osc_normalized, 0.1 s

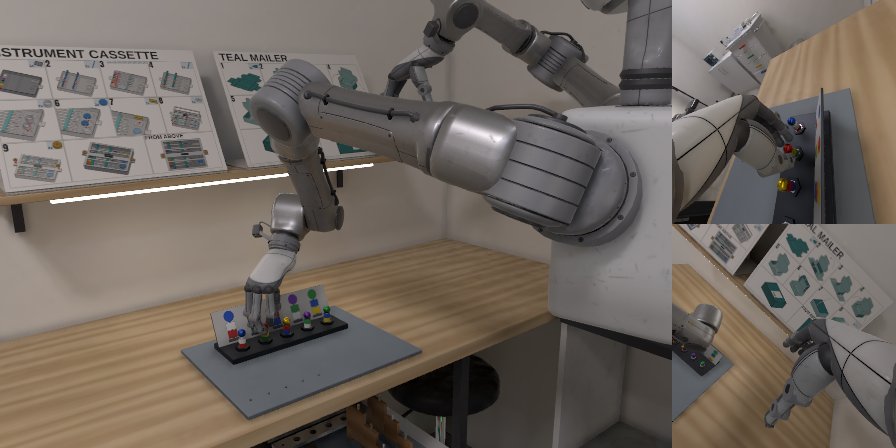R 545 -140 451, 0 0 -100, 100 0 0, 104, tips 9 -10 133, 25 112 135, 7 113 135, -11 113 131. L 650 189 60, -1 0 -100, 34 -94 0, 18, tips 16 -33 134, 26 -68 136, 7 -68 135, -11 -44 72. Base. Camera -158 824 497, 67 -70 -23, -73 -69 -2

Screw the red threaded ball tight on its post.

[0.000, 0.000, 0.000, 0.000, 0.000, 0.000, -1.00, 0.000, 0.000, 0.000, 0.000, 0.000, 0.000, 0.000, 0.000, 0.000, 0.000, 0.000, 0.000, -0.003, -0.004, -0.001, 0.000, 0.000, 0.000, 0.65, 0.000, 0.000, 0.000, 0.000, 0.000, 0.000, 0.000, 0.000, 0.000, 0.000, 0.000, 0.000, 0.000, 0.000, 0.000]
